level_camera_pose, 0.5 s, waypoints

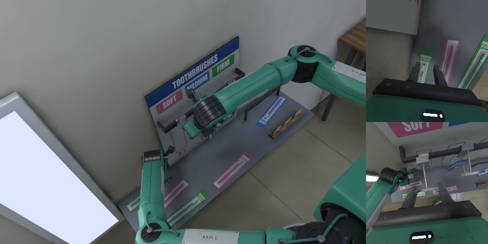R -61 829 580, -26 90 34, 78 -1 62, 56. L -239 1150 563, -4 99 12, 64 11 -76, 35. Base. Camera 1217, -10 80 60, 99 13 0
R485707395474590534578499562056 L440787391496599512564511424035 B500500500

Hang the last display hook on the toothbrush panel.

R485707395474590534578499562050 L435788389483598499561510421035
